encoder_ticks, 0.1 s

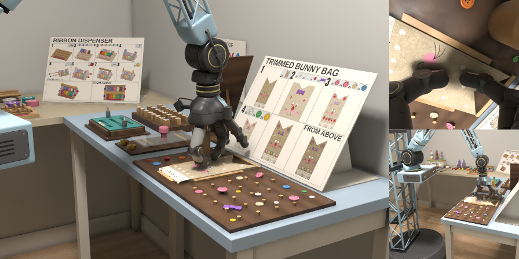R joints 15 36 6 117 -6 23 -19, 649 -101 17, 7 1 -100, 97 23 7, 15, tips 0 -20 158, 30 124 158, 0 18 160, -30 124 157. Torso joints 476. Base. Camera -202 -1001 426, 64 72 -26, 75 -66 0
2224,2463,2118,3374,1984,2315,1834,15,0,-20,158,30,124,158,0,18,160,-30,124,157,476,0,0,2048

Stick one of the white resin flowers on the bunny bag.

2220,2445,2104,3376,2003,2329,1866,16,0,-20,158,30,125,157,0,18,160,-30,125,157,476,0,0,2048
